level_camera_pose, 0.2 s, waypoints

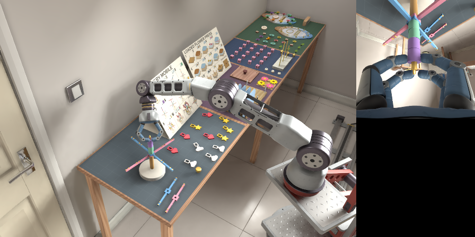R -123 1042 1063, 8 74 -67, 99 0 12, 20, tips 18 -21 131, 18 16 132, -18 12 129, -18 -11 129. Base. Camera 2047, 0 64 76, 100 0 0
R469760516508574433599500512020t500500500i500500500m500500500r500500500 B500500500

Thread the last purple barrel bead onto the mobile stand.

R469760516508574433599500512022t500499500i500501500m500502500r500499500
